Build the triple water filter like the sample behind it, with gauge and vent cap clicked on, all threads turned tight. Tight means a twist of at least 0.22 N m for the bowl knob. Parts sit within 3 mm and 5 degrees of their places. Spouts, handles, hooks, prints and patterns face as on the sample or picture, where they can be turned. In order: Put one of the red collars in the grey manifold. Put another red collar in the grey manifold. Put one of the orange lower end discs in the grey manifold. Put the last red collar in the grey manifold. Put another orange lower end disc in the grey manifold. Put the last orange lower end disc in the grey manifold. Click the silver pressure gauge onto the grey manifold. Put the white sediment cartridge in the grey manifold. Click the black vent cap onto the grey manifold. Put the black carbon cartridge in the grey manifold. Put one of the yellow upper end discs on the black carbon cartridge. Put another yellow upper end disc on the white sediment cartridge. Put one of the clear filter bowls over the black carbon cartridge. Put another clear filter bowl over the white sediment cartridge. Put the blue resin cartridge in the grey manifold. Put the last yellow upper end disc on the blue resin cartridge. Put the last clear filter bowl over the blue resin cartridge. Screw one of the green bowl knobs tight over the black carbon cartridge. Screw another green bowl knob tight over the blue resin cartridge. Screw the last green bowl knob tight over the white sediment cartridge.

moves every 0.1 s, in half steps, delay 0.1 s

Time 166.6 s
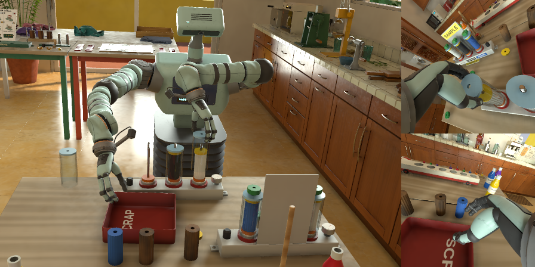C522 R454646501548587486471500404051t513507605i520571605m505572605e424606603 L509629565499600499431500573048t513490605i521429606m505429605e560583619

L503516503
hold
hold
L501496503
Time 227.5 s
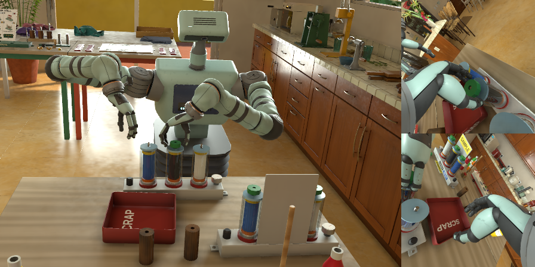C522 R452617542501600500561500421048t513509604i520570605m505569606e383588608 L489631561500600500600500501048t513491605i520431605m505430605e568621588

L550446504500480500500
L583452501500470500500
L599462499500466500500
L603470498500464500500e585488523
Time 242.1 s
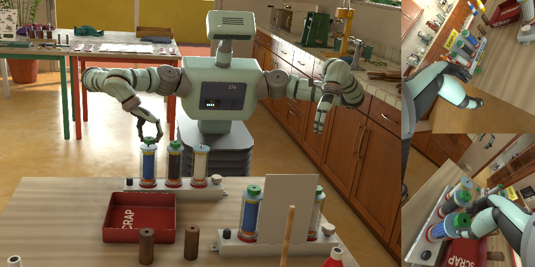C522 R468630558500600500599500484026t513518605i520558605m506556605e410600621 L607617577501600500538500592048t513491605i520431605m505430605e657608649

R499508502
R501508503
R501504503
R499504502
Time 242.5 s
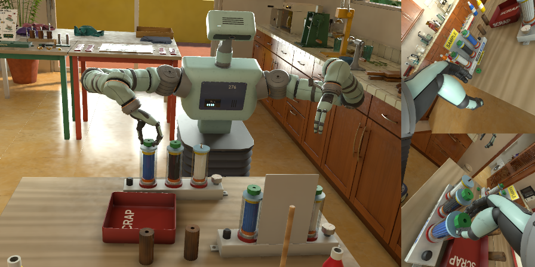C522 R468631558500600500599500484026t513518605i520557605m506556604e410600621 L607617577501600500538500592048t513491605i520431605m505430605e657608649

R499498502
hold
hold
hold
hold
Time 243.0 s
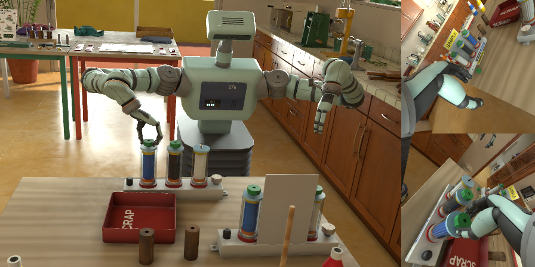C522 R468631558500600500599500484026t513518605i520558605m506556604e410600621 L607617577501600500538500592048t513491605i520431605m505430605e657608649

hold
L493506485500492500500
L486518463500482500500
L480532445500474500500
L475542435498470499500
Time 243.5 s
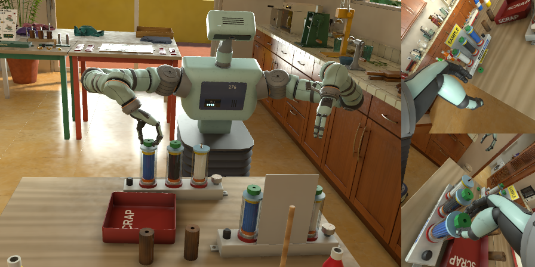C522 R468631558500600500599500484026t513518605i520558605m506556604e410600621 L605621569500600501527499596048t513491605i520431605m505430605e653610642

L475548431498466499500
L474550433498464499500
L474552433497466501500
L476552433497466501500
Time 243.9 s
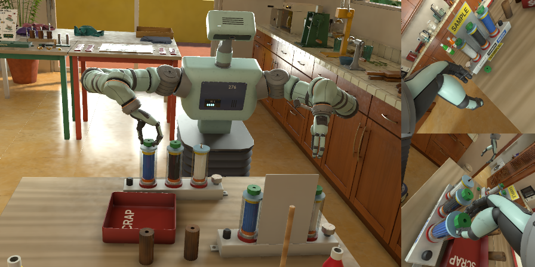C522 R468631558500600500599500484026t513518605i520558605m506556604e410600621 L599635551500600501498499600048t513491605i520431605m505430605e644615630

L476554433498464499500
L476554433498464499500
L475556435498466499500
L475558435498466499500
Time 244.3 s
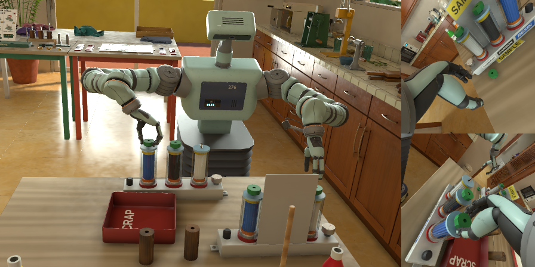C522 R468631558500600500599500484026t513518605i520558605m506556604e410600621 L594646538500600501474499597048t513491605i520431605m505430605e631620619

L476558438496466500500
L479560441496466499500
L481562448498466499500
L484562458498470499500
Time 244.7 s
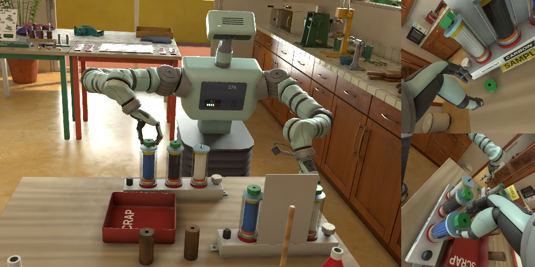C522 R468631558500600500599500484026t513518605i520558605m506556604e410600621 L589660524500600501450499587048t513491605i520431605m505430605e613623611

L489550477496480499500
L498536493498490499500
R501498503 L502518501
L501504503497498501500
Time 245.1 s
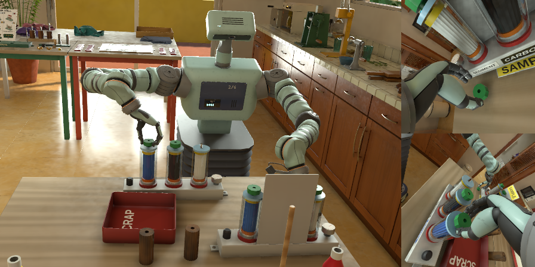C522 R468631558500600500599500484026t513518605i520558605m506556604e410600621 L588668521500600501442500581048t513491605i520431605m505430605e605625609

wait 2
L500498504
hold
L500504504
L502518505
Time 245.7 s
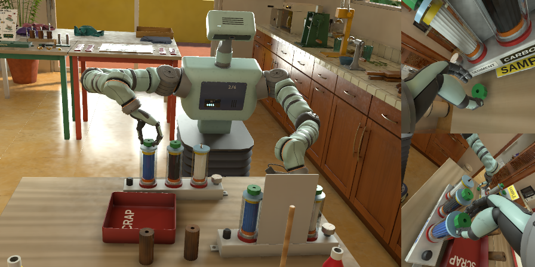C522 R468631558500600500599500484026t513518605i520558605m506556604e410600621 L588669521500600500441500581048t513491605i520431605m505430605e606626609

L503528503t500495500i500505500m500505500
L501528503
L500520504i500505500m500505500
L502508505500500500500t499496500i500506500m500505500
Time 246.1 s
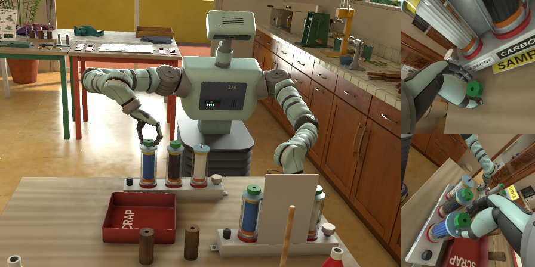C522 R468631558500600500599500484026t513518605i520558605m506556604e410600621 L588675521500600500441500581041t513488605i520435606m505434605e605628610

Rt503525492i499489497m499489496 Lt499496500i500505500m500505500
L501496503t500496500i500506500m500505500
Lt500496500i500506500m500505500
Lt500495500i500506500m500505500
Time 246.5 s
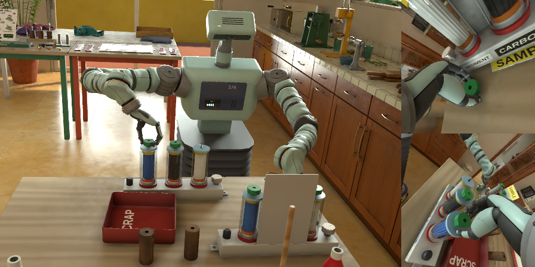C522 R468631558500600500599500484026t513518604i520558605m505556605e410600622 L588676521500600500441500581031t513484605i520441606m505440605e605628610

Lt500500499i500500499m500506500
Lt501495499i499504499m500502499
Lt501485497i499508498m500505498
Lt502476494i498512497m500508496
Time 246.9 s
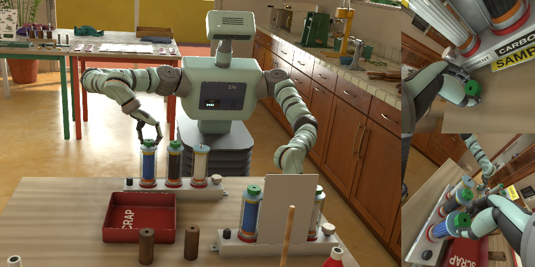C522 R468631558500600500599500484026t513519604i520558605m505556605e410600622 L588676521500600500441500581029t513485604i520443605m505443606e605628610

L498484506t501481496i499509498m500507497
L493464508500502500500t502481495i498511497m500508497
L477446517500506500500
L455436530500508500500
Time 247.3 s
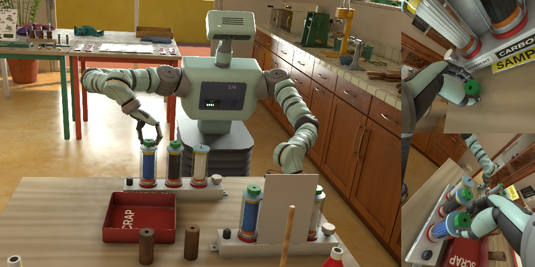C522 R468631558500600500599500484026t513519604i521558605m505556605e410600622 L587671522500600500442500582027t512483604i520443606m505443605e606627610

L438434539500510500500t502480495
L433436543500512500500t502478494i498513496m500509496
Ri498487497m500488496 L428438544502510501500t502475493i498514496m500511496
L426442543502510501500e478480490
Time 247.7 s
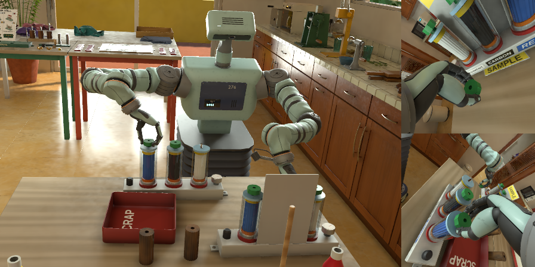C522 R468631558500600500599500484026t513519604i521558605m505556605e410600621 L573657530500600499449501586027t512482604i520443605m505444605e606625609

L426444545502512501500e476478489
L427444545500510500500t503475492e469480491
L426444545500510500500e463478490
L423446546502512501500
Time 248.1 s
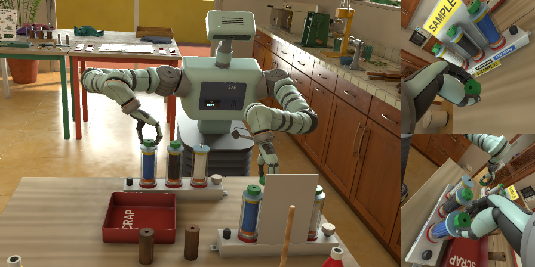C522 R468631558500600500599500484026t513519604i520558605m505556605e410600622 L556645539500600499456501590027t512482604i520443606m505443605e600620607

L425450547502512501500
L426450545500510500500
L423450546500510500500
L422452548502510501500
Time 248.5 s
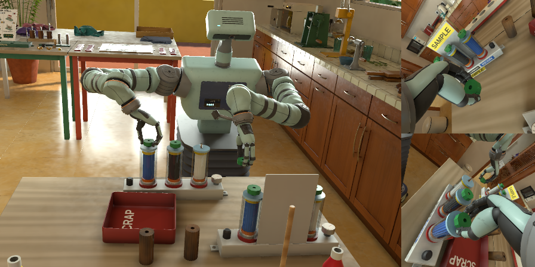C522 R468631558500600500599500484026t513519604i520558605m505556605e410600621 L538635548500600499464501593027t512482604i520443606m505443605e591614605

L422454548502510501500
L422458548500512500500e451454501
L424464549500512500500e456438503
L426472545499510502500e459430506
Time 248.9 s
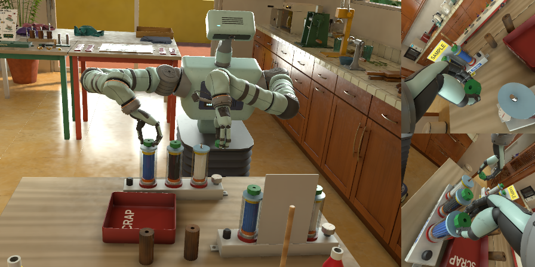C522 R468631558500600500599500484026t513519604i521558605m505556605e410600621 L520626558501600500472501596027t512482604i520443606m505443605e580603605

L444490535499508502500e467452507
L471512521
L490518509
hold
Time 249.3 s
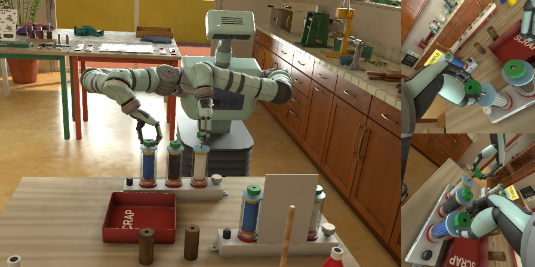C522 R468631558500600500599500484026t513519604i521558605m505556605e410600621 L509626564500600499476501597027t512482604i520443606m505443605e575597606

hold
hold
hold
L503498503
L505498504
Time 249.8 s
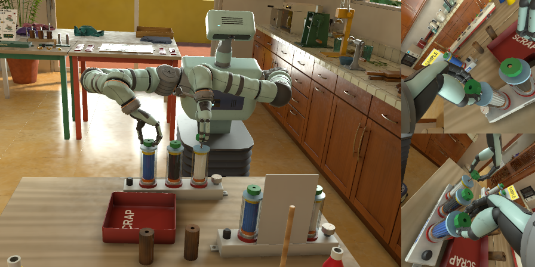C522 R468631558500600500599500484026t513519604i521558605m505556605e410600621 L509627564500600499477501597027t512482604i520443606m505443605e575598606

L506496502
L504496501
hold
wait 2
L504500501
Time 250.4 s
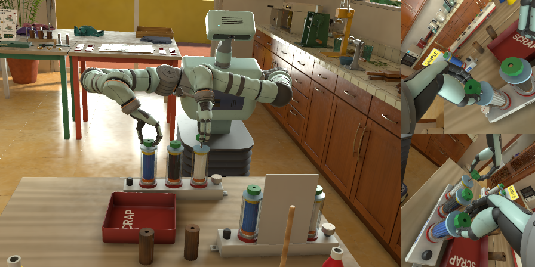C522 R468631558500600500599500484026t513519604i521558605m505556605e410600621 L510627564500600499476501597027t512482604i520443606m505443605e576598606

L504502501
L503504503
L501506503
L502506501
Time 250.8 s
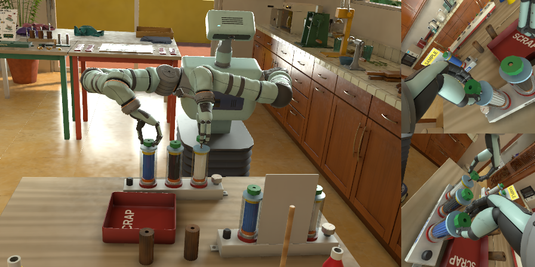C522 R468631558500600500599500484026t513519604i521558605m505556605e410600621 L510628564500600499476501597027t512482604i520443606m505443605e576599605

L503506503
L503506503
L501506503
L501506503
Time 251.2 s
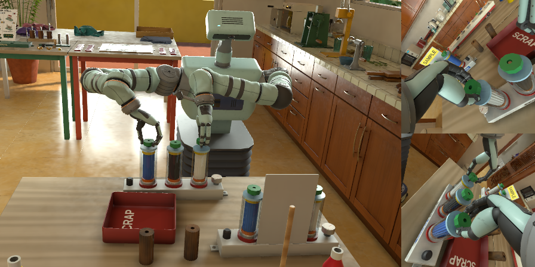C522 R468631558500600500599500484026t513519604i521558605m505556605e410600621 L510631564500600500476500597027t512482604i520443606m505443605e576600605

L503506503
L503506503
L501504503
hold
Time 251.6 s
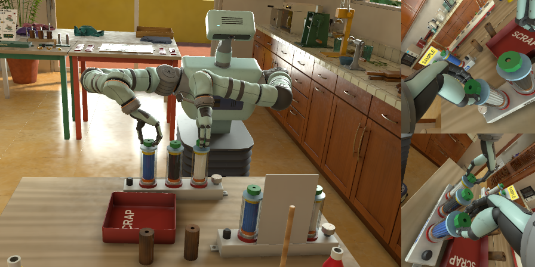C522 R468631558500600500599500484026t513519604i520558605m505556605e410600621 L510631564500600499476501597027t512482604i520443606m505443605e577601605

hold
R502498501 L501498503
hold
Ri497486496
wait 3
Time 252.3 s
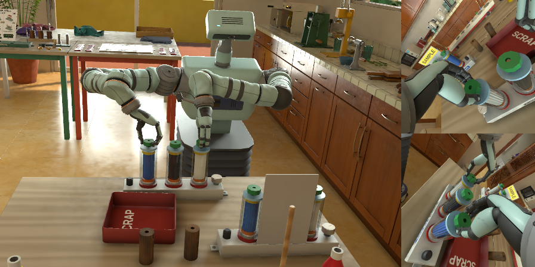C522 R468631558500600500599500484026t513518604i519558605m505556605e410600621 L510631564500600499476501597027t512482604i520443606m505443605e576601605

R501498503500540500500t503531488i498483494m500485493 L501498503502538501500t504469489i498518494m499514494
R501498503500578500500t502525492i498487496m500488495 L501498503502576501500t503475493i498514496m499511496
R503498503500588500500t500509498i499496499m500496499 L503498503500588500500t501491499i499505499m500504499
R503498503500584500500t501500500i500501500m499501500 L503498503500582500500t500501500i499500500m501499500
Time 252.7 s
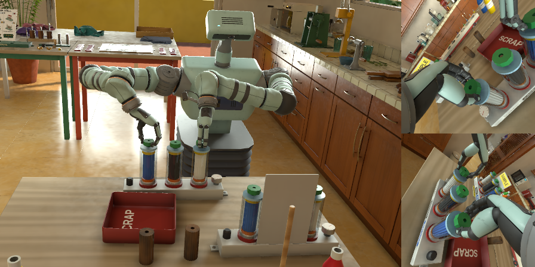C522 R467631557500600500586500449026t513518604i519557605m506555605e406595629 L510631564500600500513500599026t513482604i520442606m504444605e585609605

R503496503498552499500t501499500i500502500m499502500 L503498503499550502500t499502500i500499500m501498500
R504496501t502499500i500503500m500502500 L502498501t499502500i500499500m501498500
R508496496500502500500t502499500i500503500m500503500 L494498493500504500500t499503500i500498500m500498500
R516496491t502497500i500506500m500507500 L491498484t500505500i500494500m500494500
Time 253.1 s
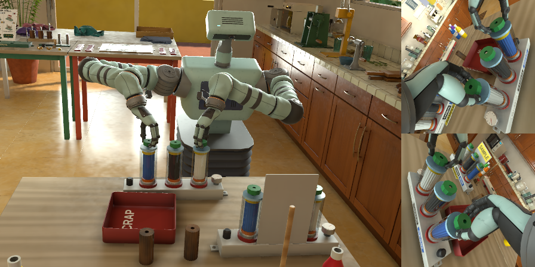C522 R468631557500600500566500425032t512514605i519560605m505558605e405593630 L510631563500600500542500591032t513485605i520440606m505441605e587613605

R531498497t502494499i501509500m500510500 L504498472t500507499i500491499m500491499
R542498501t503498500i501507500m500509500 L518498464t501503499m500492499
R545498489 L511498459t500497500m500495500
R536498471t502506500 L491498460t500494500
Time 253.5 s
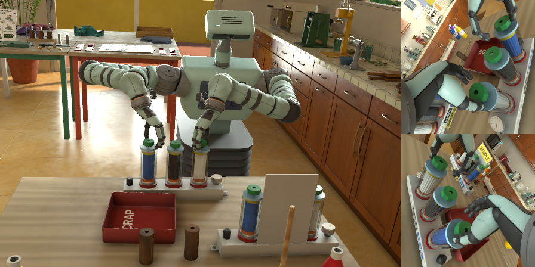C522 R474631557500600500566500425053t513503604i520568605m505568605e408596624 L511631557500600500543500590053t512498604i520432605m505432605e585612605

R512498462t500509500 L469498475t502493500
R487498461t497510500 L457498495t503492500
R467498475t494507500 L459498519t506492500
R458498493t493503500 L467496537t508496500
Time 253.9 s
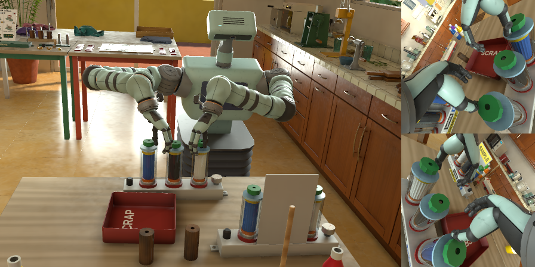C522 R476631548500600501565500424043t518513604i520569605m505569605e411598620 L505632552500600501543500590045t507488603i520431605m505431605e578610605

R460498517t493498500 L489496547t509502501
R470496534t495494500 L512498547t507508501
R495494543t498494500 L535498532t503510501
R516496542t501494500 L549498512t499510501
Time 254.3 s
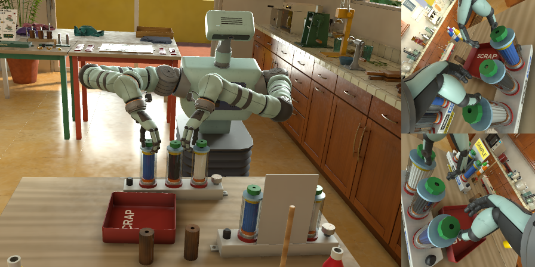C522 R467632552500600500566500424042t509514604i520569605m505569605e407595627 L503632560500600500543500590042t518485604i520431605m505431605e582612605

R533496527t504495501 L545498487t497507501
R544498512t509497501 L533498468t493505501
R545498493t513502502 L513500460
R540496474t516508502 L494500459t491491500
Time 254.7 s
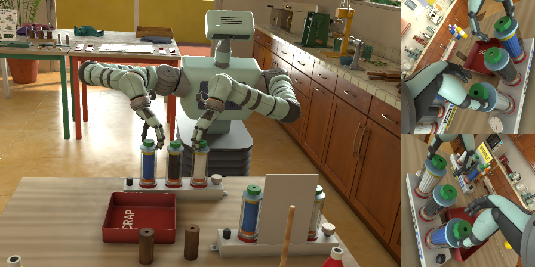C522 R473632556500600500566500425057t502499603i520569605m505569605e408596625 L510631557500600500543500590060t518504604i520431605m505431605e585613605

R520498458t511514501 L474500471t494485500
R493502455t503515500 L457500488t500484500
R468500471t499512499 L456498514t504487500
R455496494t496505499 L464496538t507491501
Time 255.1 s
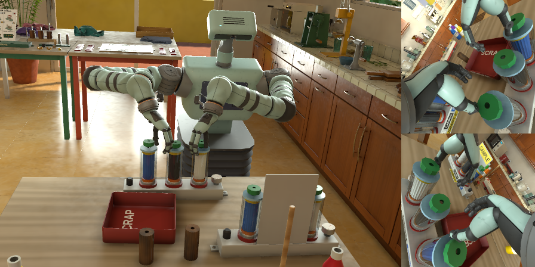C522 R476632548500600501566501425044t519512605i520569605m505569605e411598620 L505632552500600501543499590047t505490603i520431605m505431605e578611605

R461494519t494498500 L487494551t509497501
R471496536t493493501 L513496550t508505501
R494498545t496488501 L537498533t505510501
R515496544t499488501 L549498512t500512501
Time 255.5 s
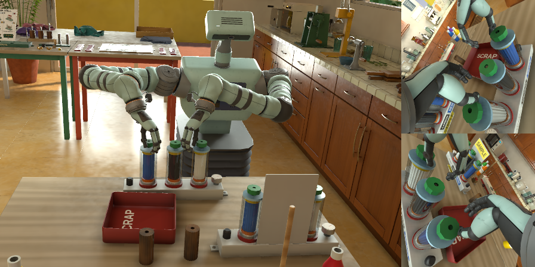C522 R467632551500600500566500425039t510517604i520569605m505569605e407596627 L503632560500600500543500590036t518480604i520431605m505431605e582612605

R536496530t503491501 L545498487t496512501
R546496513t506495501 L538498467t492510501
R545498489t508500501 L516500457
R535500470t507505500 L493500457t490494500
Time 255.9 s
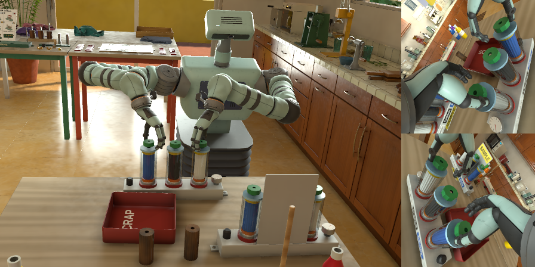C522 R474631557500600500566500425055t510501604i520569605m505569605e408597624 L510632557500600500543500590059t519502604i520431605m505431605e585613605

R513500460t503509500e522512465 L470500472t492488500
R488500459t499511500e515506478 L456500492t497487500
R467498475t495509500 L457496518t502489500
R458496493t493505500 L467496537t507492501
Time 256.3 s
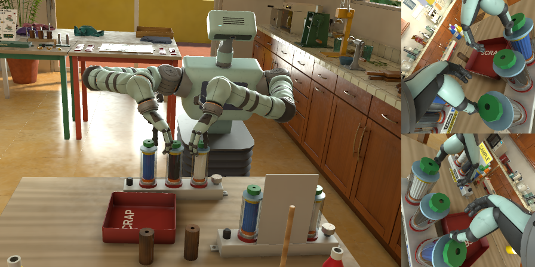C522 R476632548500600501566500424045t520511604i520569605m505569605e411598620 L505632552500600501543500590047t503491603i520431605m505431605e578611605

R460498517t492499500 L488496549t510499501
R470498536t494495500 L512498549t510507502
R492496544t497492500 L534498534t507514502
R512494543t500492500 L548498516t501516501
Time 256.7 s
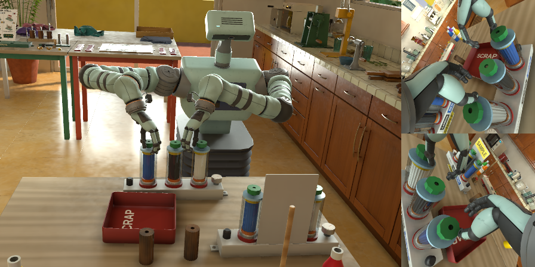C522 R467632551500600500566500424040t509516604i520569605m505569605e407596627 L503632560500600500543500590036t517479604i520431605m505431605e582613605

R517494528t502494501 L537498503t497514500
Rt505497501 Lt493510500
Rt506500501 Lt492505500
Rt507502501 Lt494500500
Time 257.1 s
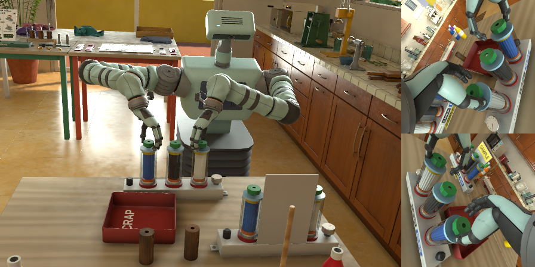C522 R469632556500600500566500425051t508505604i520569605m505569605e406595629 L509632561500600500543500590052t516496604i520431605m505431605e585613605

R501498503t507504500 Lt497496500
Rt506505500 L502496505t499494500
R513496505t505506500 L508496495t500494500
R531496507t504507500 L518496479t501494500
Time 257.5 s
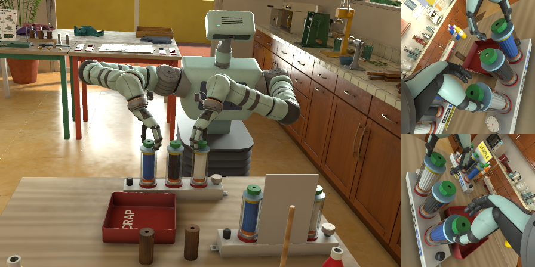C522 R469632556500600500566500425050t514506604i520569605m505569605e406595628 L508632561500600500543500590052t512495604i520431605m505431605e585613605

R539498498t502507500 L515496465t500492500
R538498478t501508500 L498498459t499490500
R522498463t499508500 L478498466t500488500
R500498460t497508500 L461498483t503488500
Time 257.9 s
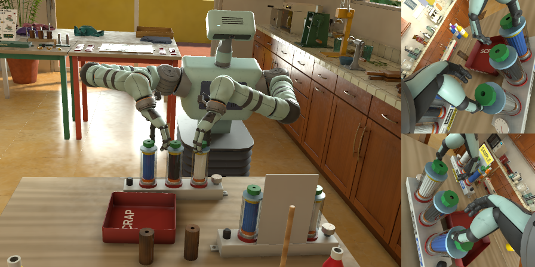C522 R477632554500600500566500425047t518509605i520569605m505569605e410597621 L510632554500600500543500590051t509494604i520431605m505431605e582612605

R480498469t496504500 L455496507t505491500
R463496486t495501500 L463496531t506496500
R461496507t496497500 L481496544
R467498526t496493500 L507496545t502505500
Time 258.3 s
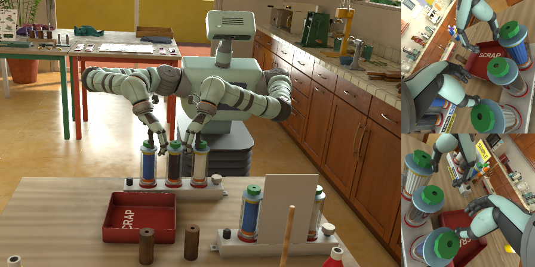C522 R472632547500600500566500425037t514519604i520569605m505569605e410598622 L501632555500600500543500590039t513483604i520431605m505431605e577612605

R484498537t498490500 L525496535t499506500
R505496544t501489500 L540498519t497508501
R524496539t503491500 L540498507t495508501
R540496524t506494501 L525498501t493506500
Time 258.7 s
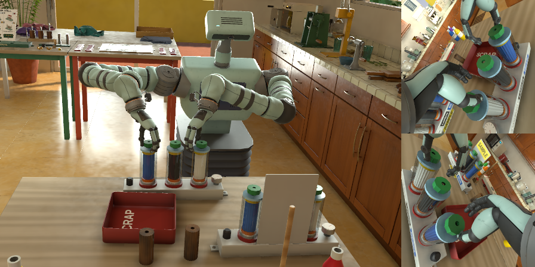C522 R468632555500600500566500425047t507509604i520569605m505569605e406595628 L506632561500600500543501590045t519489604i520431605m505431605e584614605

R546498502t507499501 Lt491503500
R541498481t507504501 Lt492500499
R523498466t505508501 Lt494498500
R502498460t500511500 Lt497496500
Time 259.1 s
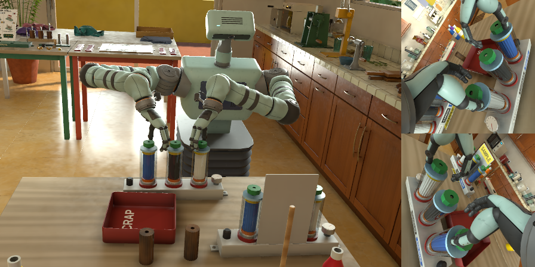C522 R477632554500600500566500425056t517500604i520569605m505569605e410598622 L508632561500600500543500591051t510495604i520431605m505431605e585614605

R481498465t495512500 Lt499496500
R463500480t491508500 Lt501495500
R453500500t491502500
R447500521t491496500 Lt502494500
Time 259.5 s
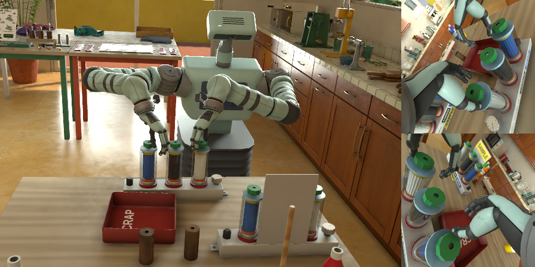C522 R472632548500600500565500424037t518519604i520569605m505569605e410598622 L508632561500600500543500590051t509494604i520431605m505431605e585614605

R464500540t494491500 Lt503493500
R496496556t497491500 Lt504491500
R513496550t500497500i500497500m500497500 L505496508t504496500i500501500m500501500
R507498526t502500500 L511496517t504491500i499504500m500504499
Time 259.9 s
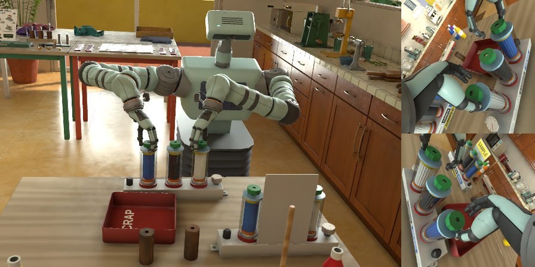C522 R467632557500600499566500425044t510511604i520568605m505568605e405594631 L508632562500600500543500590048t510492604i520431605m505431605e585614605

R499498508500494500500i500498500 L510498519500486500500t503486499i499508500m500507499
R499496504500480500500t502501501 L505498510500462500500t502479497i499512499m500512498
R500496504500472500500 L502496505500448500500t500501500i500499500m500499500
R501496503500470500500 L501496503500444500500t501506501m500496501
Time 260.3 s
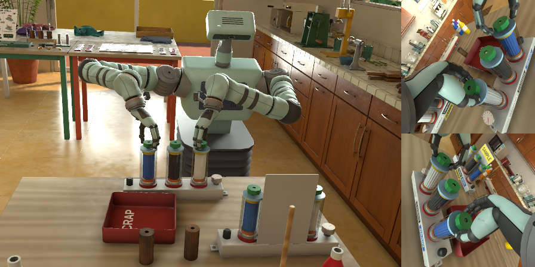C522 R467633558500600500573500431041t512512604i520566605m505566605e405595631 L509633564500600500525500597030t512482604i519440605m505439604e584610605

R502496501500470500500t500505500i500495500m500495500 L499496502500442500500t501499500i500501500m500500501
R502498501500470500500 L502496501500442500500t501488498i500508499m500507499
R503498503500470500500t500505500i500495500m500495500 L503496503500442500500t502479495i500512498m500511497
R503496503500470500500t500505500i500495500m500496500 L502496505500442500500t500501500i501501500m500502500
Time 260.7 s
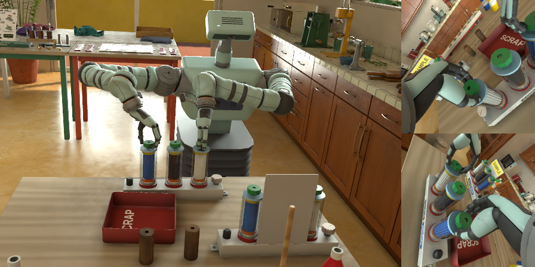C522 R467633558500600500587500450033t513516605i520562605m505562605e406598628 L509633564500600500481500598029t513481604i520440605m505439605e576602605

R501496503500498500500t500503500i500498500m500499500e504496495 L503496503500480500500t500497500m500501500e483474504
R501496503502548501500t501508498i499496499m500497499 L503496503500546500500t501490498i499504499m500505499
R502496505501580503500t501514496i499493498m500494498 L502496505500590500500t502480495i499508498m500509497
R503496503500590500500t502518495i498490498m500491497 L503496503499602502500
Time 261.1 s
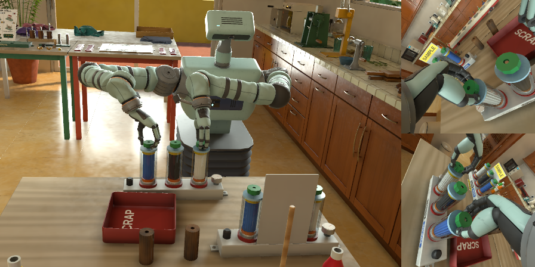C522 R467633558500600501578501437028t512520604i520561605m505560605e405594631 L509633564500600501488499599028t514480604i520441605m505439605e580604605

R503494503498592499500t503517495i499490498 L504496501499604502500t500482495i499509499m500510497
R503494503498592499500t504519495i499489498m500491497 L502496501500606500500
R501494503500592500500t505519495 L502496501499606502500
R502494501500592500500 L502496501499606502500
